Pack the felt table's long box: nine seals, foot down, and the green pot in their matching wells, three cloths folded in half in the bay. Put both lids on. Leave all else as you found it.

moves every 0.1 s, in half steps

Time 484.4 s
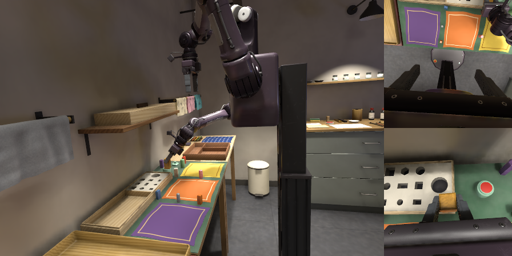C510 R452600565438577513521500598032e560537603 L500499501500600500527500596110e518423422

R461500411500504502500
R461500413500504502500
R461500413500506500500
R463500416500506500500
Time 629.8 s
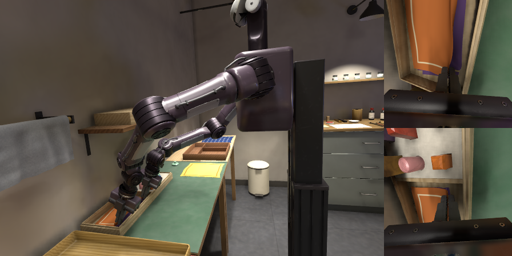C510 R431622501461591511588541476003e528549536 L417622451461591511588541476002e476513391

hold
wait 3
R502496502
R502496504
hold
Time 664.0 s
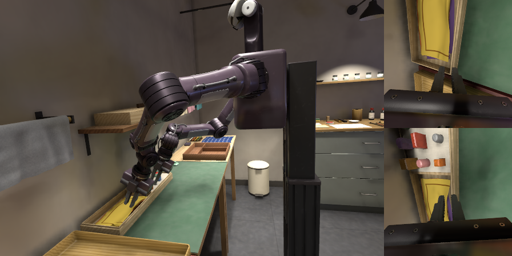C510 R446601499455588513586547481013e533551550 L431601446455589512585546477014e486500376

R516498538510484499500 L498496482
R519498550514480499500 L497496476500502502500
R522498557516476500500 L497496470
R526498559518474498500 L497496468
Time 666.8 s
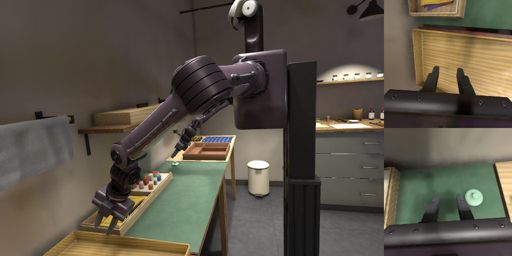C510 R459607615438577517526500597034e566512602 L423599406452587513584549477035e505497357

R499530588
R500532578
R501532564 L502498500
R500534538
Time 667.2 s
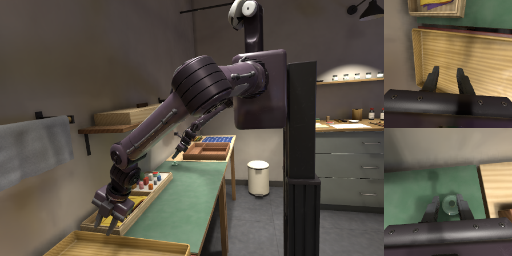C510 R458615631438577516526500597034e561516600 L423599406452587513584549477035e506497357

R502534516
R502530502
R502524500
R502522498
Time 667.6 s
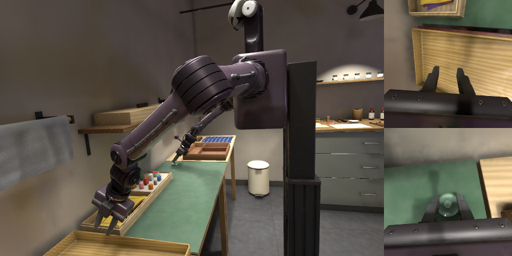C510 R458621632438577517526500597034e557521597 L423599406452587513584549477035e506497357

R502518498
hold
R502502498
hold
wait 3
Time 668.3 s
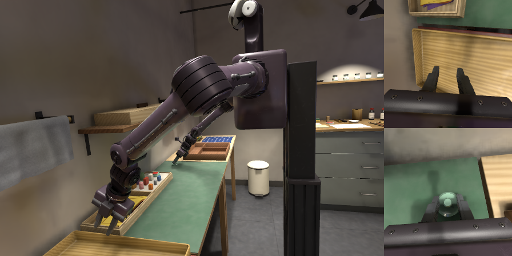C510 R458623632438577517526500596034e556522596 L423599406452587513584549477035e506497357

R502500496 L502500498
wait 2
L502498498
hold
R502500498500500500467
hold
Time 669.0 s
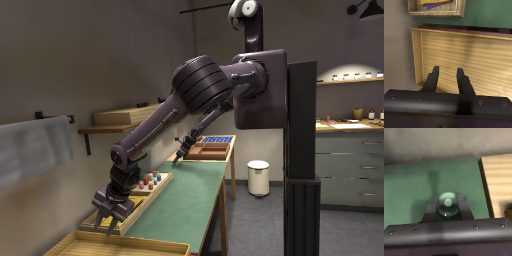C510 R458623631438577517526500596033e556522596 L423599406452587513584549477035e506497357

hold
hold
hold
hold
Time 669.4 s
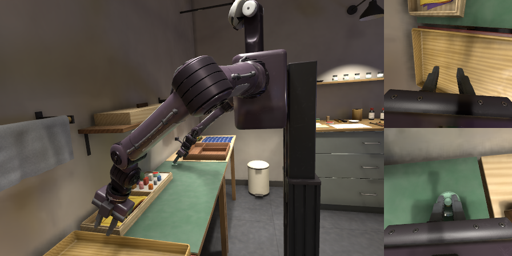C510 R458623631438577517526500596014e556522596 L423599406452587513584549477035e506497357

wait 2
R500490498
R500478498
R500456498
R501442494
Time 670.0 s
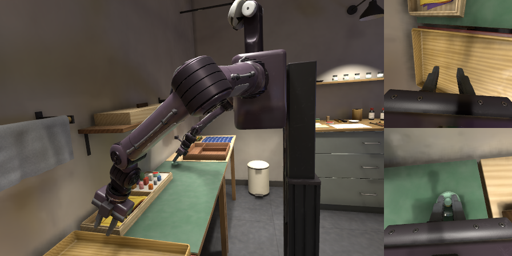C510 R458619631438577517526500596014e558519598 L423599406452587513584549477035e506497357

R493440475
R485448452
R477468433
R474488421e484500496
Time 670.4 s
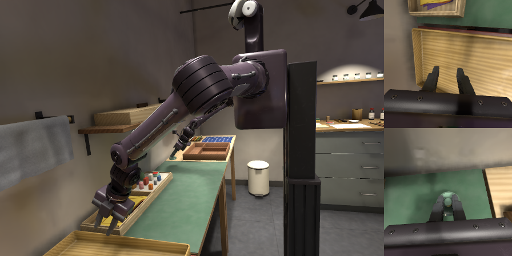C510 R455609622438577517526500596015e562514600 L423599406452587513584549477035e506497357

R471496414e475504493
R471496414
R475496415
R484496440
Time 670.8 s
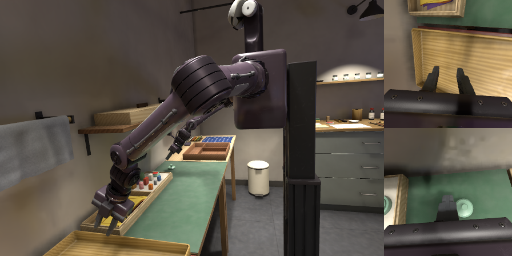C510 R448608603438577517526500596000e557516599 L423599406452587513584549477035e506497357

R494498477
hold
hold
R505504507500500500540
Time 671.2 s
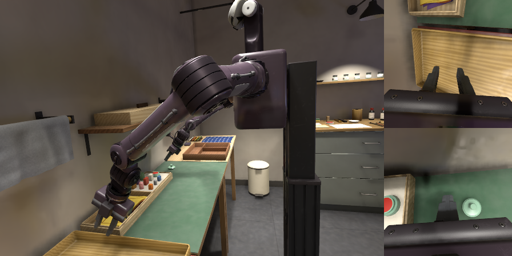C510 R447608600438577517526500596000e556516598 L423599406452587513584549477035e506497357

R507508513500500498540
R512516523499500494540
R515522532497500494540
R516526536497500494540
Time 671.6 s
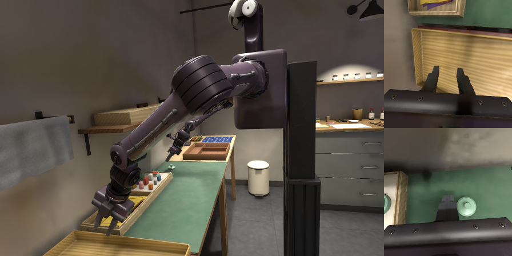C510 R449612605441579516526500596006e556517598 L423599406452587513584549477035e506497357

R518528538497500492540
R516532536499500492540
R513536532499500494531
R510538521
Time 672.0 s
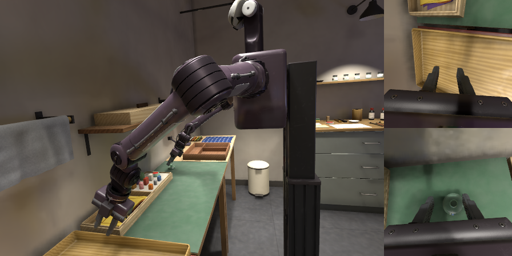C510 R452619613446583515526500596063e553519596 L423599406452587513584549477035e506497357

R507534511
R506526505
R504518502
R502512502
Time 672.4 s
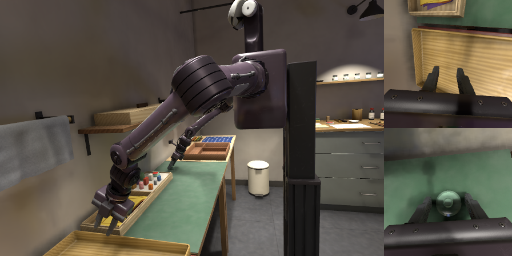C510 R453626615446583515527500596066e551522594 L423599406452587513584549477035e506497357

R502510500
R502506500
hold
hold
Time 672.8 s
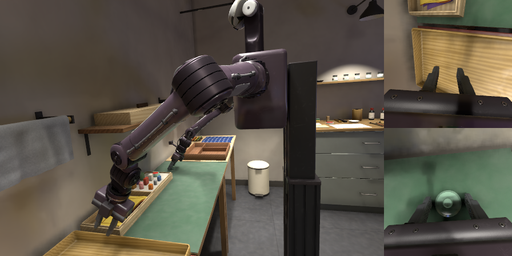C510 R453627615445582515527500596066e550523594 L423599405452587513584549477035e506497357

R504504500500500498460
R504506498500500498460
R504506498500500500460
hold
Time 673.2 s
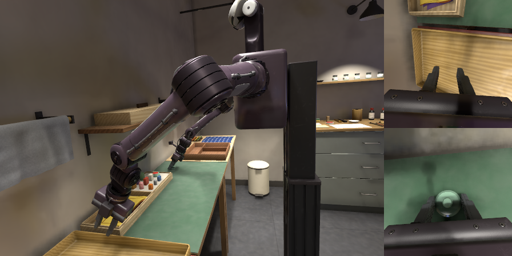C510 R453627614445582515526500596050e550523594 L423599405452587513584549477035e506497357

R506506503500500498460
R504506500498500498490
R504506500500500498490
R504506500500500498490
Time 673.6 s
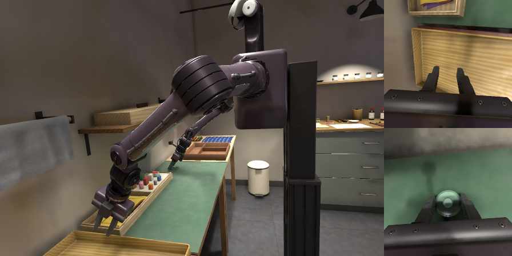C510 R453627614446583515526500596049e550523594 L423599405452587513584549477035e506497357

hold
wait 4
R504502500500500500505
R504498500
R504492498
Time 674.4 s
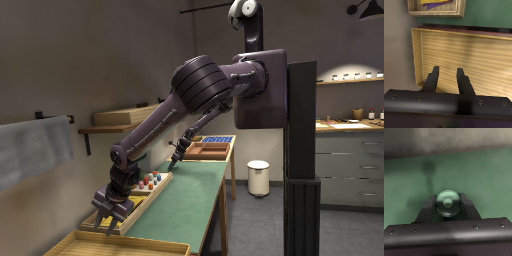C510 R453627614446583515526500596050e551523594 L423599406452587513584549477035e506497357

R504484496
R500480498
R500486496
R502492498
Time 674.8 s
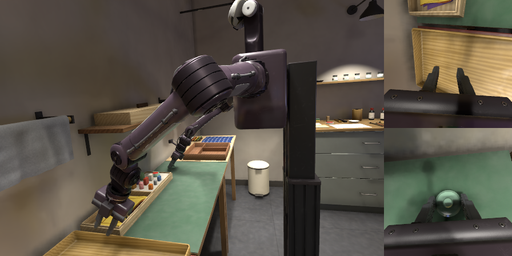C510 R453624614446583515526500596050e552522595 L423599406452587513584549477035e506497357

hold
hold
hold
R499494494
R497488490
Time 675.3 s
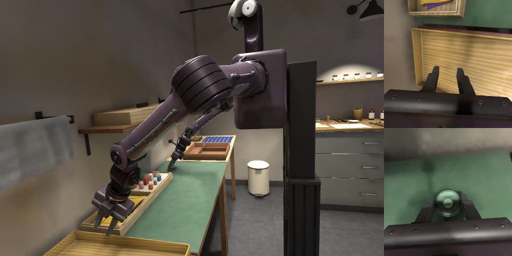C510 R453624613446583515526500596050e552521595 L423599406452587513584549477035e506497357

R494482483
R493478475
R489472467
R488468465
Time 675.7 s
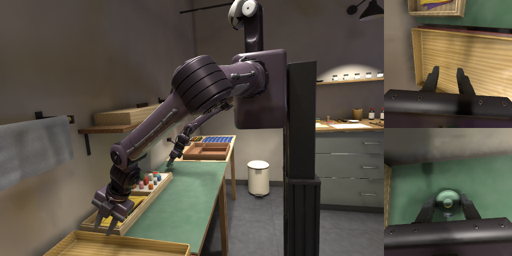C510 R451619608446583515526500596050e552520596 L423599406452587513584549477035e506497357

R484468460
R484472458
R483478454
R481484452
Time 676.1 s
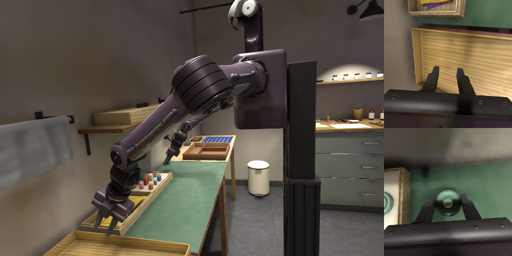C510 R447613599446583515526500596050e551518596 L423599406452587513584549477035e506497357

R481490452
R481494452
R483496452
R483498452
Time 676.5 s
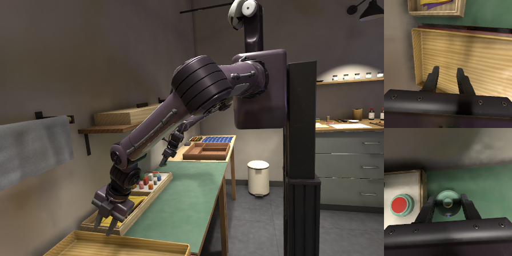C510 R442612589446583515526500596050e547520594 L423599406452587513584549477035e506497357

R484498458
R487498466
R493498475
R496498483
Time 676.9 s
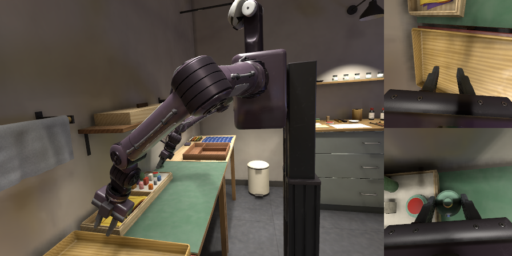C510 R439612581446583515527500596050e543521592 L423599405452587513584549477035e506497357

hold
hold
R502500500
hold
R502498498
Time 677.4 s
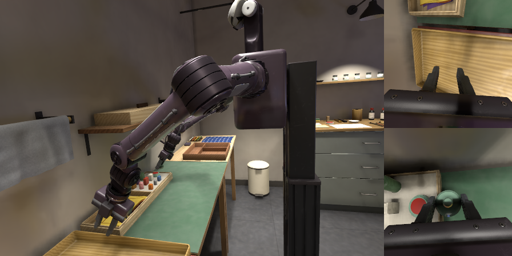C510 R438612580446583515526500596050e543522591 L423599406452587513584549477035e506497357

R503498494
R499498488
R496498479
R495498475
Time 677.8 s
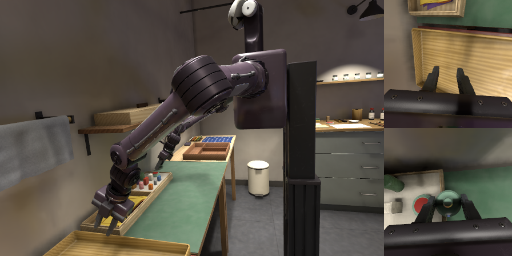C510 R438612577446583515526500596050e542522590 L423599406452587513584549477035e506497357

R493498469
R494498465e479504486
R493500467e479502486
R493498469
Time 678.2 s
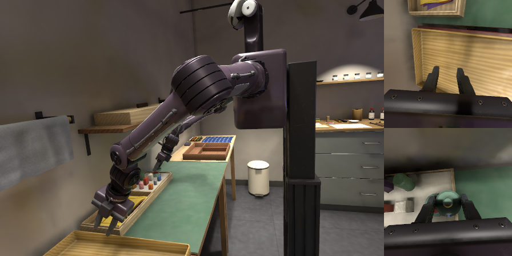C510 R436612570446583515526500596050e539523588 L423599405452587513584549477035e506496357

R495498473
R496498477
R498500486
R499502492
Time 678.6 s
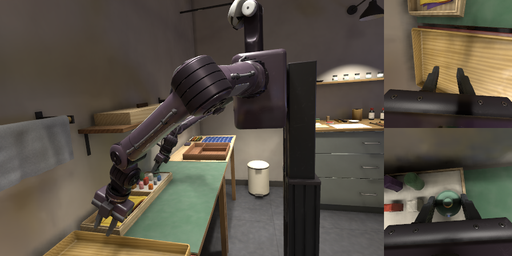C510 R434612565446583515526500596050e536524586 L423599405452587513584549477035e506496357

R501502494
R502504496
R502502498
hold
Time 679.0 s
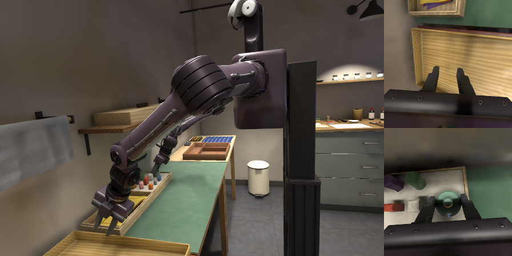C510 R434613564446583515526500596050e536524585 L423599405452587513584549477035e506496357

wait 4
R504498502
R504498504
hold
hold
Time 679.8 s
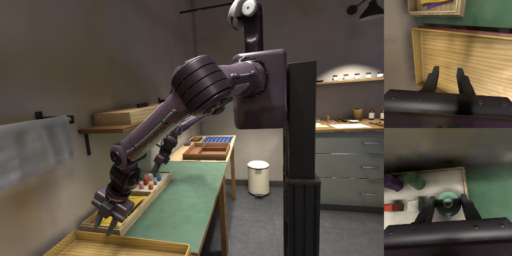C510 R434613564446583515526500596050e536524586 L423599405452587513584549477035e506496357

hold
R502498498
R502500496
hold
R502502500
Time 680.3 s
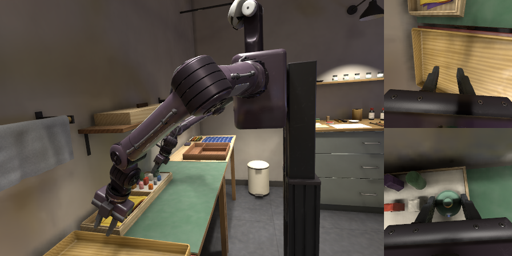C510 R434613564446583515526500596050e536524585 L423599405452587513584549477035e506496357

hold
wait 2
R504498502
hold
R502502502
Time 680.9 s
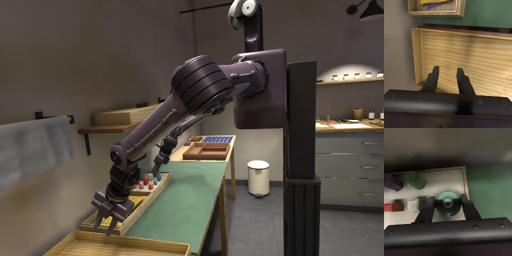C510 R434613564446583515526500596050e536524585 L423599405452587513584549477035e506496357

R502504502
R504506500
R504504500
R502504500
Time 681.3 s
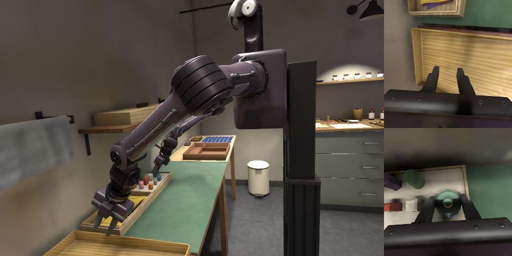C510 R434615564446583515526500596050e536525585 L423599405452587513584549477035e506496357

R502504500
hold
hold
R502502502500500500492
R502504502
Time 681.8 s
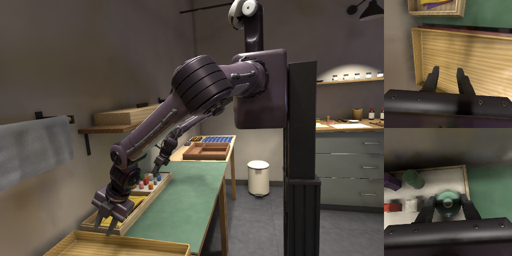C510 R434615564446583515526500596050e536525585 L423599405452587513584549477035e506496357

R502506500
hold
hold
R504508502
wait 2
R504504500498500500510
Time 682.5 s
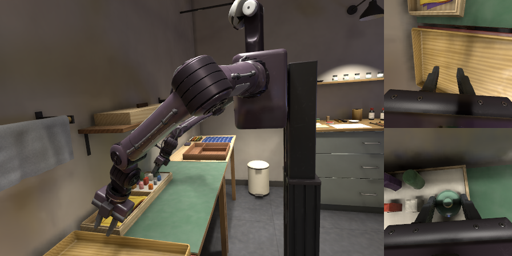C510 R434615564445582515527500596050e536525585 L423599405452587513584549477035e506496357

R502500500498500500508
R502498500
R504498502500500500500
R504496502
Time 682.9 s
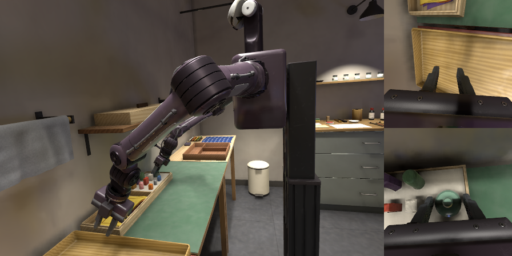C510 R434615564446583515527500596058e536525585 L423599405452587513584549477035e506496357

hold
hold
hold
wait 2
R502490500
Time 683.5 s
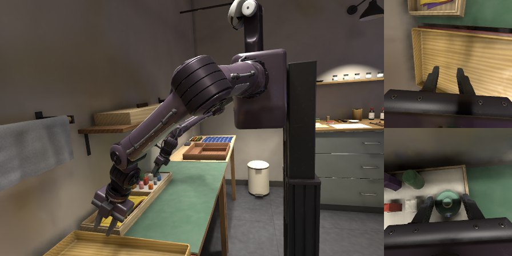C510 R434615564446583515527500596058e536525585 L423599405452587513584549477035e506496357

R502482500
R502478502
R502482502500500498500
R500488502
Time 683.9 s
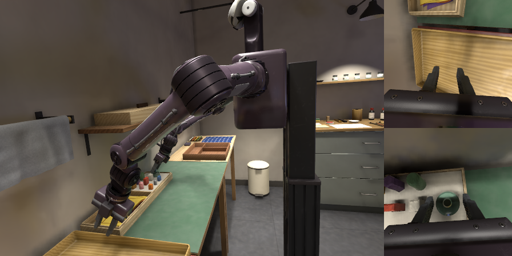C510 R434611564446583515526500596058e536524586 L423599405452587513584549477035e506496357

R500494500
hold
hold
R502498500500500500469
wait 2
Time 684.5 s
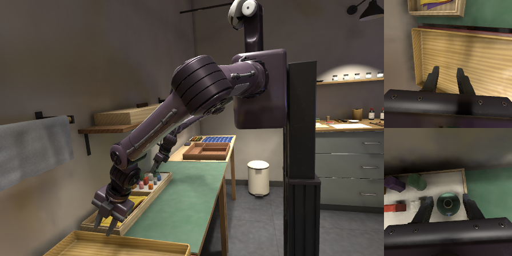C510 R434611564446583515526500596058e536524586 L423599405452587513584549477035e506496357

hold
hold
hold
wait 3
R504500502
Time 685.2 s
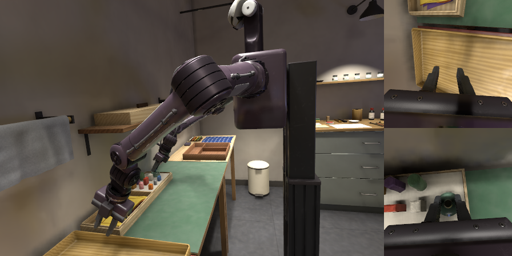C510 R434611564446583515526500596027e536524586 L423599405452587513584549477035e506496357

hold
R502502500
R502502500
R504504500
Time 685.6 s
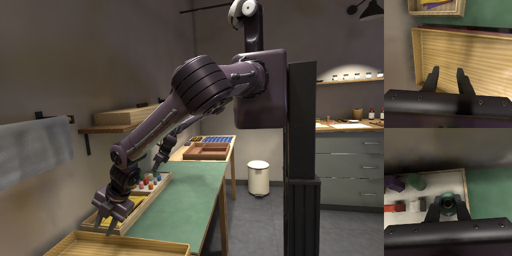C510 R434611564446583515526500596027e536524586 L423599405452587513584549477035e506496357

R504504502
R502504502
R502504500
R502506500
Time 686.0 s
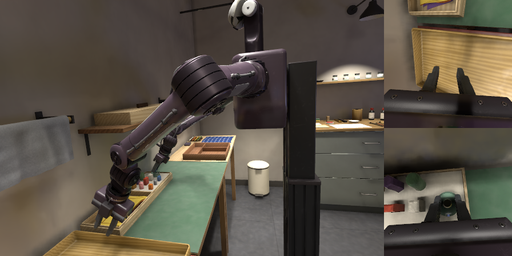C510 R434612564446583515527500596027e536524586 L423599405452587513584549477035e506496357

hold
hold
R504500500
R504490500
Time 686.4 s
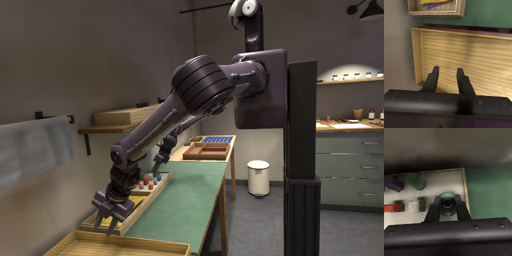C510 R434612564446583515526500596027e536524585 L423599405452587513584549477035e506496357

R508474501
R512460497500500502500
R527460495501500508500
R541464490502500514500
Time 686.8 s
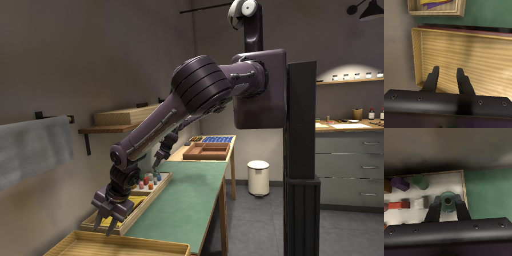C510 R437605563444582515526500596027e540522589 L423599405452587513584549477035e506496357

R543472491504500515500
R537478492505500513500
R529486495503500510500
R521492496501500506500
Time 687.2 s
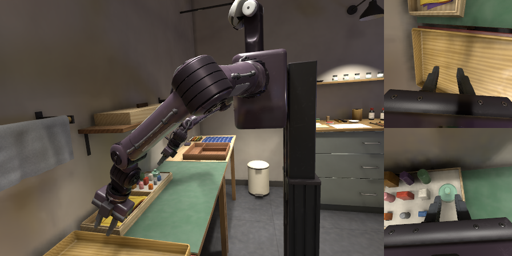C510 R445600562437575518526500596027e548520594 L423599405452587513584549477035e506496357

R510494497500500504500
hold
hold
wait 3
R500500500
